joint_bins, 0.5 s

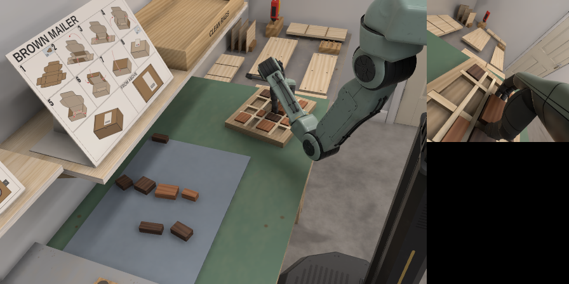R joints 42 18 99 -35 -99 49, 413 -442 52, -8 2 -100, -23 -97 0, 66, tips 19 14 149, 31 99 150, 9 99 149, -14 51 68. Torso joints 621. Base. Camera 122 996 1050, 30 -71 -64, -93 -36 -3

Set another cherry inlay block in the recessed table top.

128 130 133 127 122 124 114 128 128 128 128 128 128 128 128 128 128 128 128 128 128 128 128
